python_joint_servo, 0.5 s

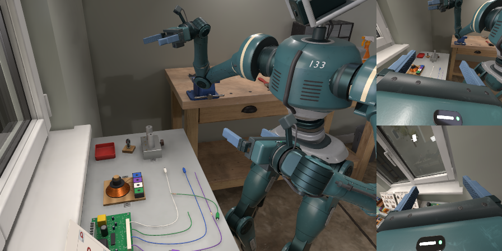R joints -1 57 54 142 59 -76 -146, 390 -416 542, 99 -8 -13, -10 -99 -14, 110. L joints 43 31 -25 92 127 -83 107, 447 80 401, -25 -97 -8, -94 26 -22, 110. Torso joints 433. Base. Camera 961 473 757, -56 -68 -47, -77 63 0
right.servo_j([-0.023, 1.003, 0.942, 2.473, 1.025, -1.330, -2.555])
right.gripper.move(0.110)
left.servo_j([0.756, 0.546, -0.431, 1.603, 2.215, -1.444, 1.866])
left.gripper.move(0.110)
torso.move(0.433)
base.move(0.000, 0.000, 0.000)

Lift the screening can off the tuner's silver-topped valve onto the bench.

right.servo_j([-0.023, 1.001, 0.943, 2.473, 1.025, -1.329, -2.557])
left.servo_j([0.757, 0.545, -0.432, 1.603, 2.215, -1.444, 1.866])
base.move(0.038, -0.006, 0.040)
